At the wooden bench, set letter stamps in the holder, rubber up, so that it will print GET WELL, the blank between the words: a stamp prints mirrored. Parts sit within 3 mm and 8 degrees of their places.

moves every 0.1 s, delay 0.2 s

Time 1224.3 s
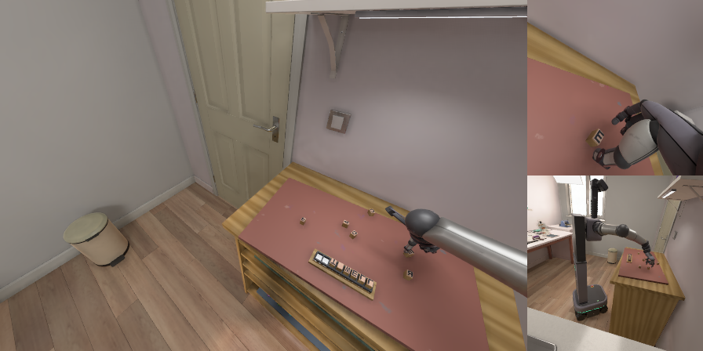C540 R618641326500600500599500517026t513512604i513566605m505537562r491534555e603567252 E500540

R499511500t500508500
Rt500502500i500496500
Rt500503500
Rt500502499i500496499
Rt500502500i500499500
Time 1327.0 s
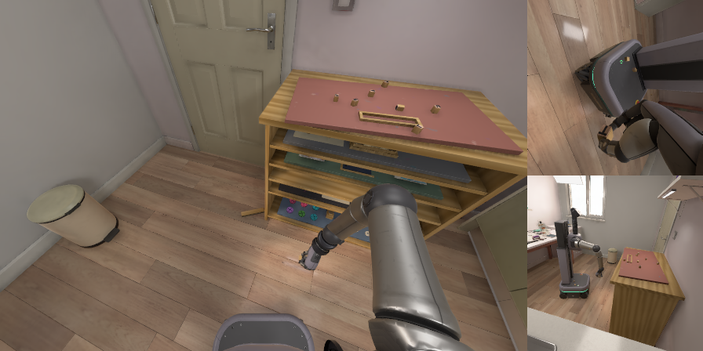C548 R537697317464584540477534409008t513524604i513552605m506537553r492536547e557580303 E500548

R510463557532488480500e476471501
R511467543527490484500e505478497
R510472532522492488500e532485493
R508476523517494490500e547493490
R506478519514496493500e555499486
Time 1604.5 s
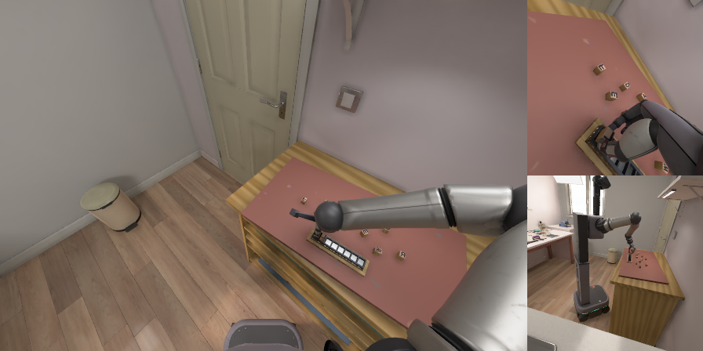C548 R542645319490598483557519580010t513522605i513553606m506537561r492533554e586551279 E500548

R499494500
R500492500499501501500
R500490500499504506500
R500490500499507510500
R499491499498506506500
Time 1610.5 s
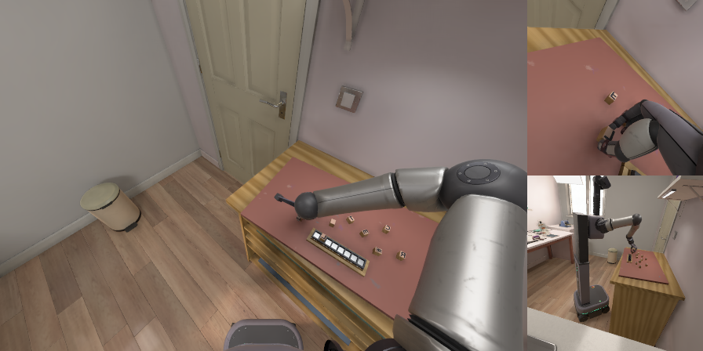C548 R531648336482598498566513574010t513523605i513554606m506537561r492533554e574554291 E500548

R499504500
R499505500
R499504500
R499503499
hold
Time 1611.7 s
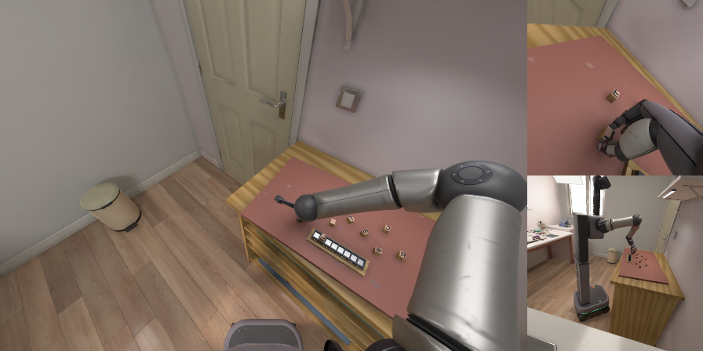C548 R531651335482598498565513574010t513522605i513554606m506537561r492533554e574555292 E500548

R499490500t500495500i500505500
R499485499500500499500t500489500i500512500m500500501e504494495
R499481499500500498500t500483499i500518499r500500501
R499482499500500496500t500487499
R498484500501500494500m500500501
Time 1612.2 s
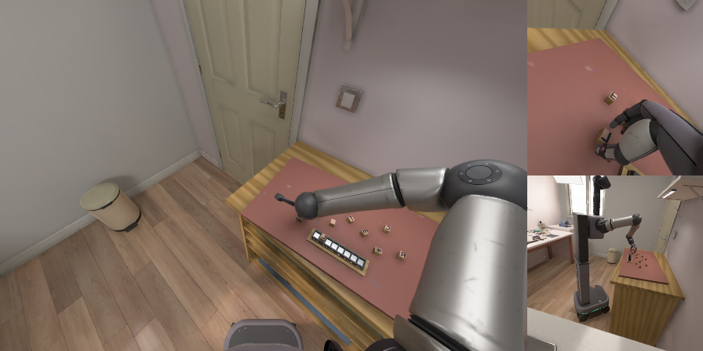C548 R531647336482598498565513574023t513514605i513563606m506537561r492533554e574554291 E500548

R497490499501500492500t500498500
R497494500501499491500
R497497500501499491500
R498499500501500492500
R498500499501500493500
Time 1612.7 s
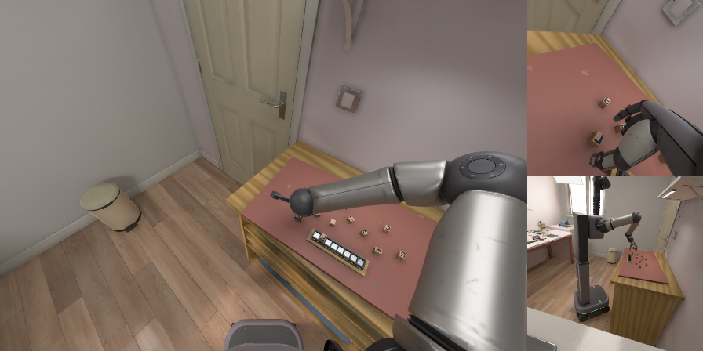C548 R531643336492600499566506575039t513504604i513575605m506537562r492533555e572550291 E500548

R498500499501500495500
hold
R499499500500500498500
hold
hold
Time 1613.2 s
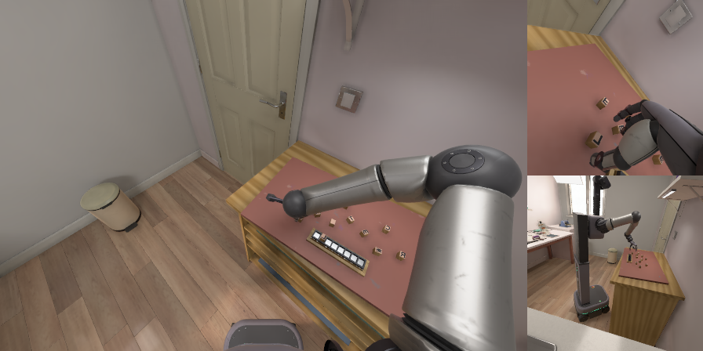C548 R531643336500600500566500575039t513504605i513575605m506537562r492533555e567549293 E500548

hold
R499506499500495500500t500508500i500490500
R499512499500492500500t500512500i500487500
R499516499500491500500t500511500i500487500
R499517499500493500500t500510500i500488500
R499514499t500508500i500490500
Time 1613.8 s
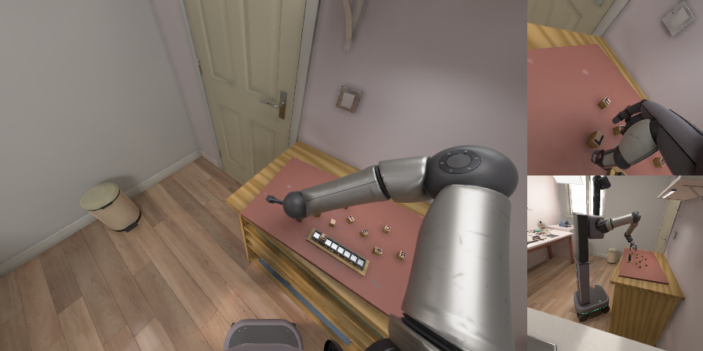C548 R531644336500600500563500578030t512510605i513567605m506537562r492533555e567550294 E500548

R499511500t500509500i500496500
R499506500t500503500i500497500
Rt500504500
Rt500503499i500495499m500500499
Rt500502500i500499500m499500500
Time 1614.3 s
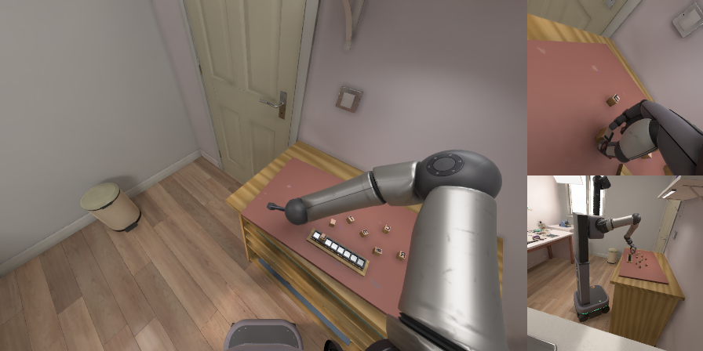C548 R531650336500600500558500581011t513522605i513556605m506537562r492533555e566553295 E500548

Rt500504499i500496499
Rt500507498i501494498m500500497r500500498
hold
Ri501494498r500500497
R499495499t501506499i501494499m500500497
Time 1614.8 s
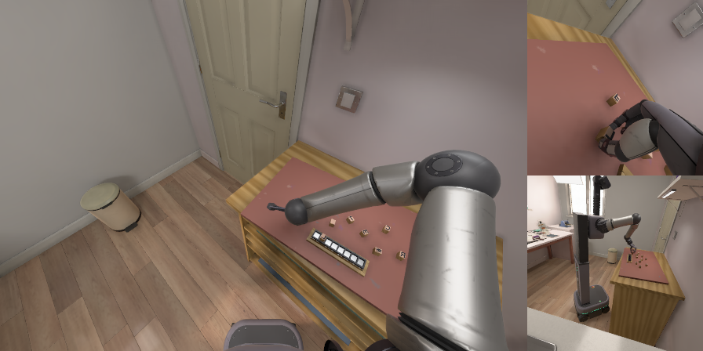C548 R531650336500600500558500581008t513525604i513553605m505537561r492534554e566553295 E500548

R499489499r500500498
R501480497499500500500m500500497r500500498
R503472494498500500500
R508470487495500499500t500505499i500495499m500500498r500501498
R513473479491500498500t500504499i500497499e521481478
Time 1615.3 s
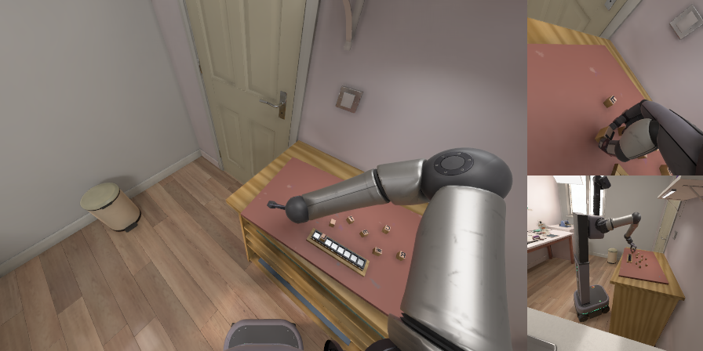C548 R531646335500600499558500581008t513525604i513553605m505537556r492534551e567551294 E500548

R518482472488500498500t500503499m500500501
R520492469486500498500t500502499i500498499m500500502r500500501
R520500470486500498500t500501500i500498500m500500503r500500502
R516503475488500498500t501504499i501496499
R511503482492500498500t501506499i501494499m499500500r500501500
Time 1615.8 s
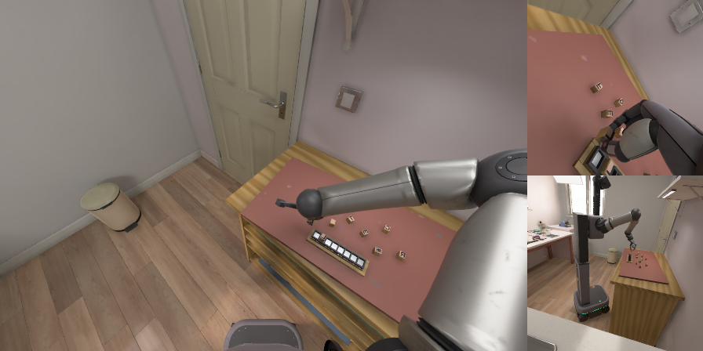C548 R538638326502599485558511581009t513524604i513554605m506537557r492534550e574545286 E500548

Rm500500498r500501499
Rr500501498
R500500498499500500500t500505499
Rt500503499i500496499
Ri500497499m500500501r500499501
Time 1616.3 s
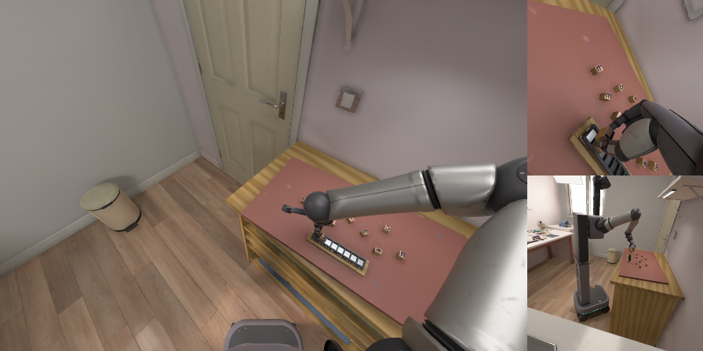C548 R542639319504597476558517579008t513525604i513553605m505537556r492535550e578544283 E500548

Rt500502500i500498500m500500502r500499502
R498503499501500498500t500502500i500499500m500500503r500499503
R497508499502500497500
R497511499m500500502
R498510499t500501499r500500501
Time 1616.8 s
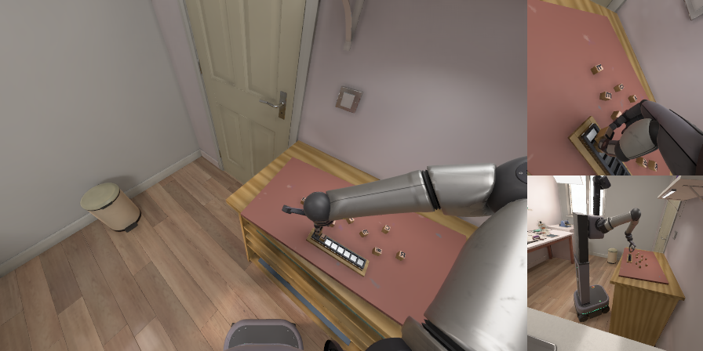C548 R542640319505597476558517579009t513524605i513554606m506537558r492534552e578544283 E500548

R499508499m500500502r500500501
R499506499t500501500
R499503500r500500501
hold
hold
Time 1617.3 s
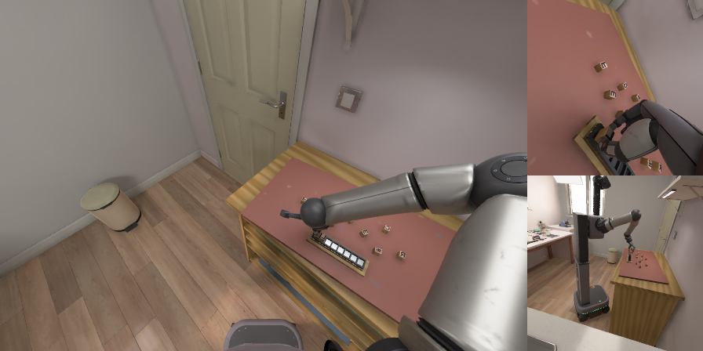C548 R541644319506597477559515580009t513523604i513554606m506537560r492534553e575546286 E500548

Ri500499499
hold
hold
R499500500i500499500
R499500501500499500500t500504499i500496500
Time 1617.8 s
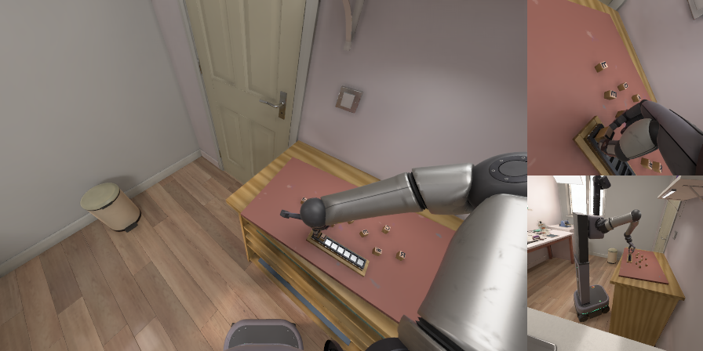C548 R541644319506597477559515580009t513523605i513554605m506537561r492534554e575546286 E500548

R499500501501499502500t500506499i501494499m500500498r500500499
R500500500502500503500t500505499i501495499r500500498
R501500499503501505500m500500498
R502500498504502507500t500503499i500497499
R502500498504502508500
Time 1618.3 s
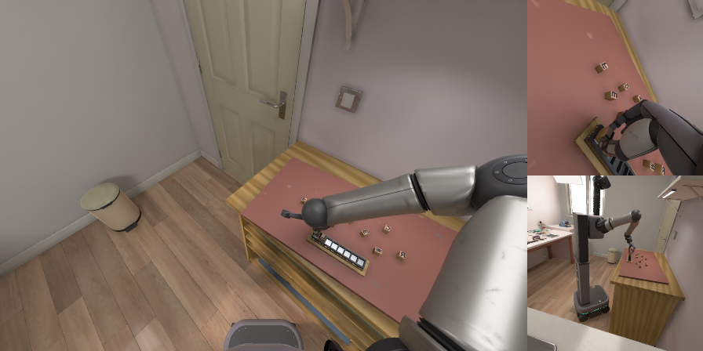C548 R542644319504598479558515580008t513524605i513553605m506537559r492534552e576547286 E500548

R502501498503502508500i500498499m500500501r500500501
R501501499502501507500t500502500
R500501499501501506500i500498500
R500501499501501505500t500503500r500500501
R500501499
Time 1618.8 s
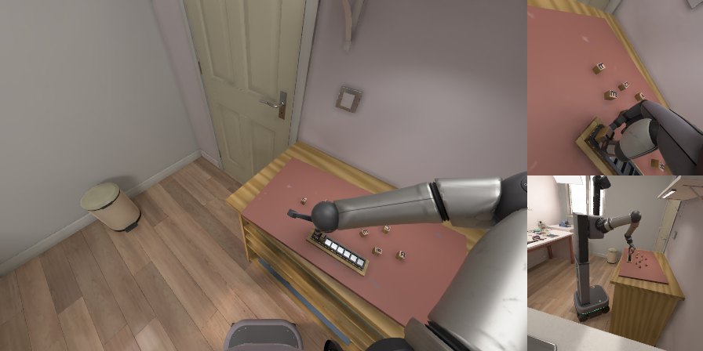C548 R542645319493598483558518579009t513524605i513553605m506537559r492534553e582548281 E500548

R500501499500500502500
Rt500502499
Rm500500501
hold
hold
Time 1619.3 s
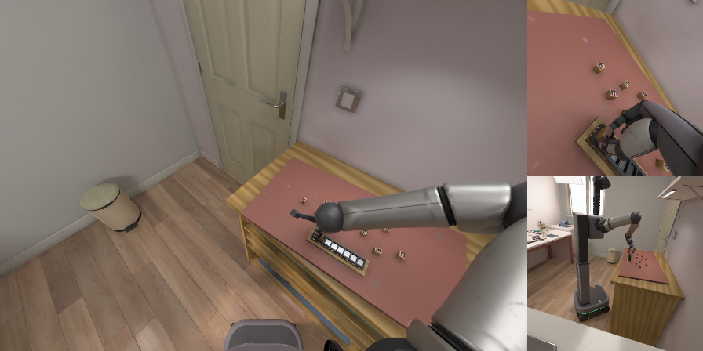C548 R542645319489598483558520579009t513524605i513554606m506537560r492534553e585549279 E500548

R499500500498500498500t501504500i501496499r500500501
R498501500497500497500t501508498i502492497m500500499r500500499
R498502500497500497500t501511497i502489496m500500497r500500498
R498502500499500498500i501490497
Rt501512497i501489497m500500497r500500498
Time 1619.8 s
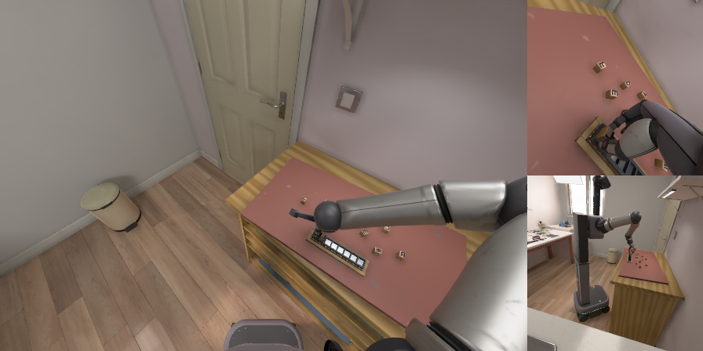C548 R542646319491598481558521579008t513525605i513553605m506537560r492534553e584549280 E500548

Rt501517495i502484495m500500497r500500498
Rr500500498
Rt501515495i502486495m500500498r500500498
Rt501512496i502488496m500500498r500501498
Rt501510497i501491497r500501498
Rt501508498i501493498m500501498
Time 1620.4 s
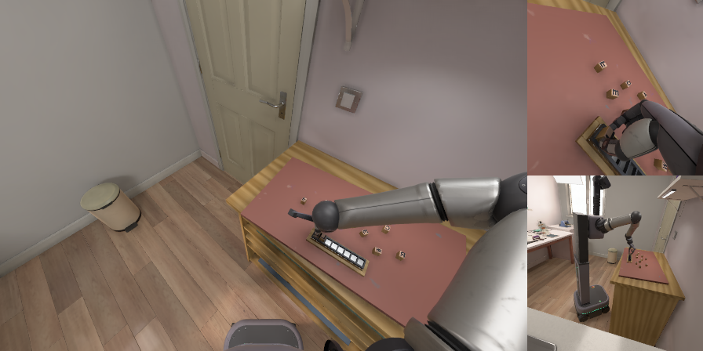C548 R542646319492598481558520579007t513525605i513552605m506537555r492534549e583549281 E500548

R499502499r500501499
Rt501509498i501492498
R499503500t501510497
R499503499502501498500
R498503498505501496500t501510498
R497503497508500493500r500500499
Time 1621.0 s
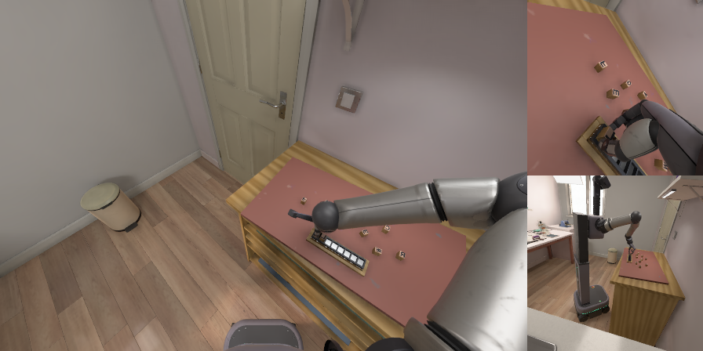C548 R542646319492598481558520579008t513524604i513552605m506538553r492536547e583549282 E500548

R497503496510500492500t501512497i501490497
R497503496510500492500i501491497
R497503497508500494500t501510497i501492497
R497503498506500496500t501509498i501493498
Rt501510498i501492498
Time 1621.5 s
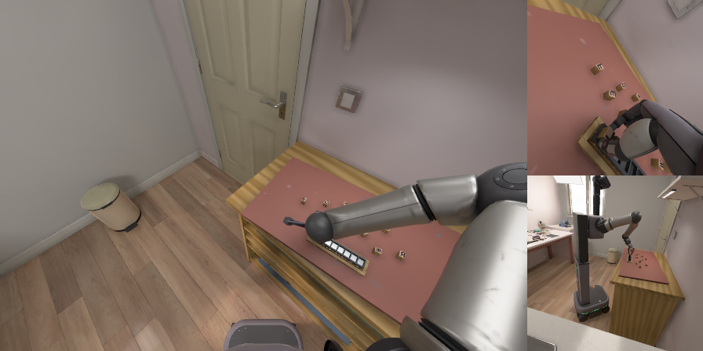C548 R542647319502600493560505580008t513524605i513552605m506538553r492536547e579549285 E500548

R499502499t502514496i502488496
Rt502515495i503485495
Rt502514496i502486496
Rt502513496i502487496
hold
Rt501512497i502488496
Rt501511497
